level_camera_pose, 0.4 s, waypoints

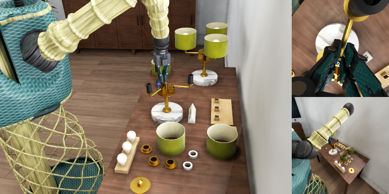R 38 715 1316, -1 100 0, 95 1 30, 9. Base. Camera 937, -4 53 84, 100 7 0
R510679579499600500595501530009 B500500500

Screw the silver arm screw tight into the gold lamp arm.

R514679578500600500584500445000
